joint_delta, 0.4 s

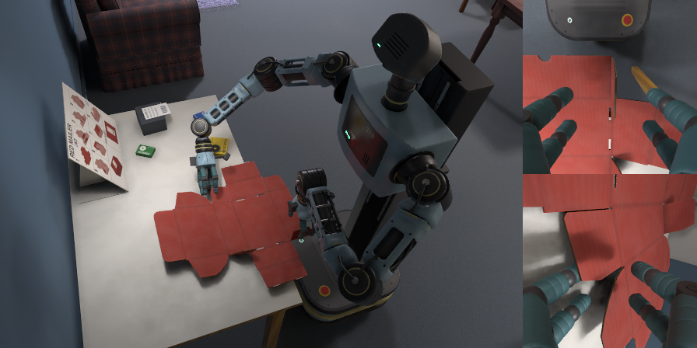R joints 47 51 -73 66 136 -56 -108, 514 -205 674, 12 81 -58, -6 59 81, 39, tips 18 -28 132, 19 28 131, -19 28 131, -19 -28 131. L joints 58 31 -87 129 59 -96 5, 278 47 733, 0 0 -100, 1 100 0, 69, tips 18 43 131, 19 -43 131, -19 -43 131, -19 43 131. Torso joints 580. Base. Camera 679 622 1839, -25 -57 -79, -94 34 5

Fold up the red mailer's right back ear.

R500501500501500500500501t500500499i500500500m500500500r500500500 L548384545275549512387501t500500500i500500500m500500500r500501500 B500500500
